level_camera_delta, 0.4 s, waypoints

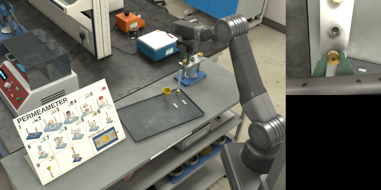R 242 996 1454, 0 100 0, 74 0 -68, 27. Base. Camera 1140, 1 65 76, 100 -1 0

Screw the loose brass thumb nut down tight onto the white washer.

R501500500500598500494 B500500500
